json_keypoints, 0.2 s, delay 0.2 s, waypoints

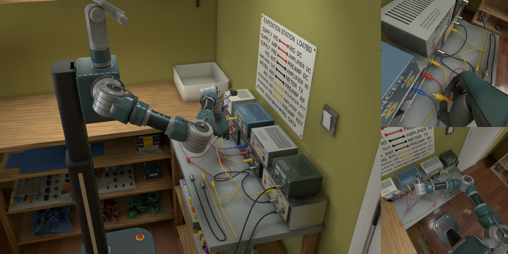R 560 -20 121, 30 36 -88, -1 -92 -38, 1, tips 18 35 106, 18 57 108, 6 46 62, -10 44 55, -22 42 50. Base. Camera 72 -1411 1031, 19 84 -51, 97 -23 -1
{"arm": {"points": [523.2, -63.0, 227.1, 559.6, -10.1, 125.1, 559.4, -29.3, 117.2], "thumb": [18.0, 35.5, 106.1], "index": [18.4, 56.8, 108.3], "middle": [6.5, 45.7, 62.5], "ring": [-10.0, 43.9, 55.0], "little": [-22.5, 42.1, 50.1]}, "base": [0.0, 0.0, 0.000]}

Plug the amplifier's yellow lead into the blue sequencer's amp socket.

{"arm": {"points": [558.6, -64.7, 231.0, 594.6, -11.2, 129.2, 594.6, -30.5, 121.3], "thumb": [19.7, 46.0, 100.8], "index": [20.8, 46.6, 102.8], "middle": [6.5, 45.7, 62.6], "ring": [-10.2, 43.3, 55.7], "little": [-22.2, 42.1, 50.0]}, "base": [-0.2, 0.0, 0.001]}
